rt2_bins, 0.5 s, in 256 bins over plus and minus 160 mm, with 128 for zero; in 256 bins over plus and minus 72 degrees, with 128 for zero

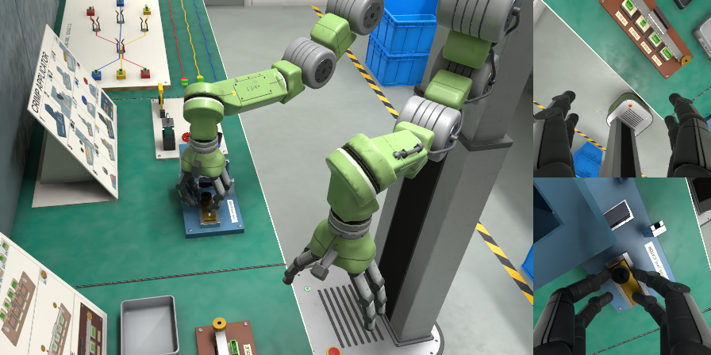R 522 38 853, 0 0 -100, -86 52 0, 31, tips 18 -24 146, 18 23 147, -18 22 146, -18 -22 147. L 386 462 997, -1 0 -100, 65 -76 0, 126, tips 18 74 147, 18 -74 147, -18 -74 147, -18 74 147. Base. Camera 682 970 1681, -24 -74 -62, -96 26 7

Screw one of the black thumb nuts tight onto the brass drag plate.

0 125 129 128 128 128 154 194 128 128 128 128 128 128 128 128 128 128 127 128 128 128 128 128 128 128 0 128 128 128 128 128 128 128 128 128 128 128 128 128 128 128
